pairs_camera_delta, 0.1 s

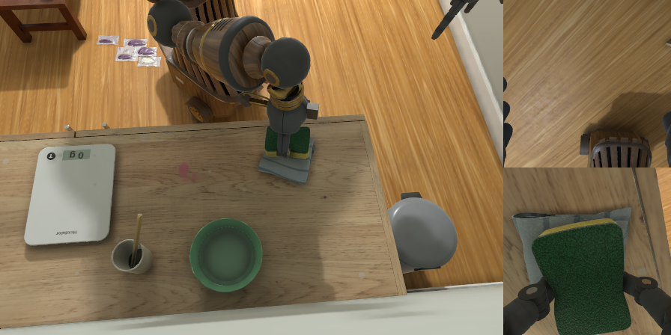R 80 -61 732, 12 43 90, 24 -89 40, 44, tips 0 -32 145, 23 92 137, 0 30 147, -23 96 135. L 568 -428 965, -2 38 93, -65 70 -30, 126, tips 0 76 145, 23 -74 147, 0 -74 147, -23 -74 147. Camera 713, 2 -38 -93

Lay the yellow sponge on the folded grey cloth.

R: position x=-1 y=+7 z=+18 rotation rx=+0.5 ry=-1.8 rz=+0.9 grip=-15 thumb thumb_x=+0 thumb_y=+4 thumb_z=-1 index index_x=+0 index_y=-4 index_z=+2 middle middle_x=+0 middle_y=-6 middle_z=-1 ring ring_x=+0 ring_y=-4 ring_z=+3 | L: position x=-1 y=+0 z=-1
